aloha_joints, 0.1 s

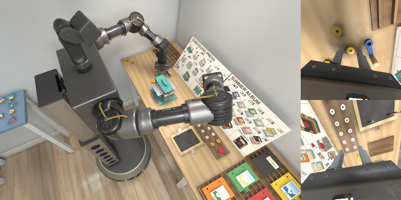R joints 105 26 -125 90 -61 13 70, 571 -257 154, 0 0 -100, -99 12 1, 46. L joints 88 21 -126 80 -54 5 30, 563 230 19, -1 -1 -100, 86 -52 0, 40. Torso joints 782. Base. Camera 97 -557 1027, 22 50 -84, 89 -45 -4
[1.542, 0.366, -2.195, 1.394, -0.936, 0.087, 0.518, 0.37, 1.827, 0.460, -2.185, 1.570, -1.072, 0.234, 1.216, 0.42, 0.782, 0.000, 0.000, 0.000]

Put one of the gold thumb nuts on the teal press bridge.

[1.531, 0.362, -2.197, 1.383, -0.929, 0.083, 0.513, 0.37, 1.827, 0.460, -2.186, 1.570, -1.072, 0.234, 1.216, 0.42, 0.783, 0.000, 0.000, 0.000]
